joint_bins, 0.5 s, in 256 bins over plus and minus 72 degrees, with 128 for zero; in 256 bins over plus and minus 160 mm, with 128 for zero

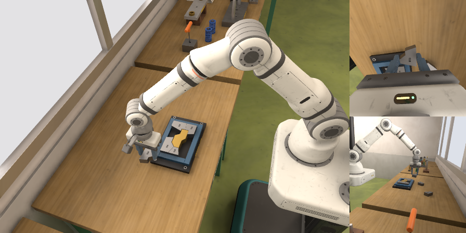R joints -20 39 93 0 48 113, 610 196 904, 1 0 -100, 100 -6 1, 47. Torso joints 485. Camera 286 664 1720, 26 -61 -75, -94 -32 -7

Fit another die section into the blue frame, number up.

145 118 149 128 119 108 86 128
